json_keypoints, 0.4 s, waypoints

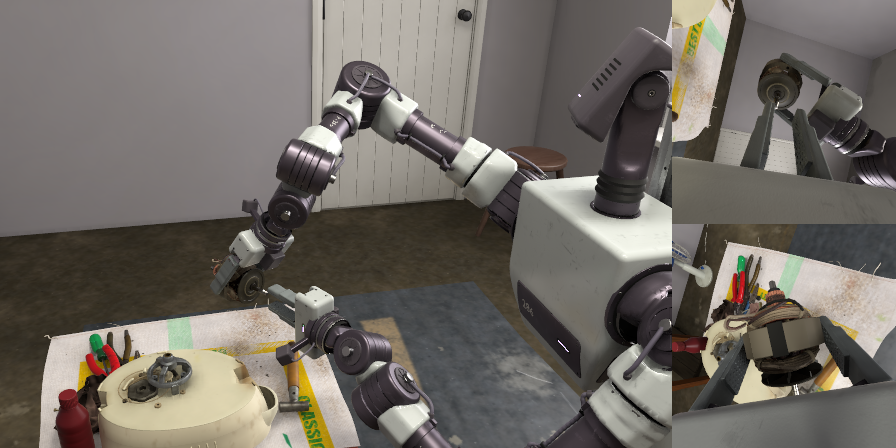R 579 -335 205, 43 -34 -83, -78 -61 -16, 85. L 522 -245 219, 50 -86 0, 0 0 100, 24. Camera 657 718 828, -23 -87 -43, -97 24 2
{"right": {"points": [526.8, -294.1, 305.0, 619.8, -303.7, 213.3, 538.0, -367.1, 196.9]}, "left": {"points": [461.7, -141.8, 218.7, 522.3, -245.3, 241.2, 522.2, -245.5, 196.9]}}

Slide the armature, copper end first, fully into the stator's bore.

{"right": {"points": [535.8, -333.7, 278.2, 623.6, -321.5, 184.3, 572.1, -400.6, 173.9]}, "left": {"points": [429.0, -85.8, 218.3, 489.3, -189.3, 241.3, 489.4, -189.7, 197.0]}}
